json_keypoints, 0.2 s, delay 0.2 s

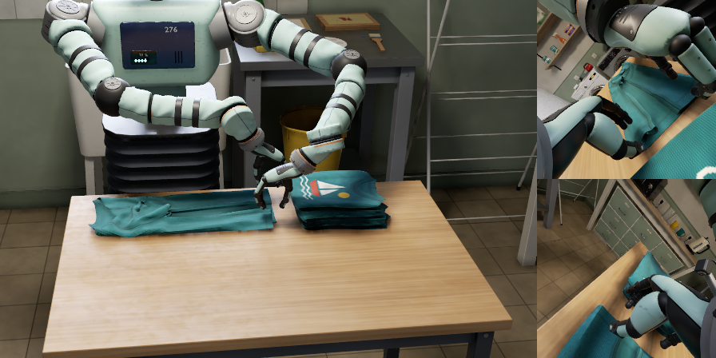R 381 263 51, 0 -6 -100, 0 100 -6, 44, tips 12 17 105, 18 86 105, 4 60 105. L 492 258 50, 0 -11 -99, 1 99 -11, 31, tips 13 -17 104, 17 -61 105, 4 -61 105. Base. Camera 2079 34 941, -88 12 -46, 12 99 2
{"right": {"points": [381.4, 270.4, 170.7, 381.2, 231.1, 52.9, 381.2, 294.7, 48.9], "thumb": [12.4, 16.6, 104.7], "index": [17.6, 85.6, 105.4], "middle": [4.0, 60.3, 105.1]}, "left": {"points": [491.3, 270.3, 169.2, 492.0, 283.1, 47.1, 491.6, 232.0, 52.6], "thumb": [13.2, -16.7, 104.5], "index": [17.4, -60.5, 105.1], "middle": [3.5, -60.8, 104.8]}, "base": [0.0, 0.0, 0.000]}

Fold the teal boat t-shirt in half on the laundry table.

{"right": {"points": [381.8, 269.0, 170.9, 382.4, 235.8, 52.7, 382.4, 287.8, 49.6], "thumb": [12.6, 18.9, 104.6], "index": [17.5, 83.4, 105.3], "middle": [3.0, 59.4, 105.0]}, "left": {"points": [492.4, 269.1, 169.3, 493.0, 282.4, 47.2, 492.6, 230.1, 52.9], "thumb": [13.2, -16.8, 104.8], "index": [17.4, -61.3, 105.7], "middle": [3.7, -62.2, 105.2]}, "base": [0.0, -0.2, 0.000]}
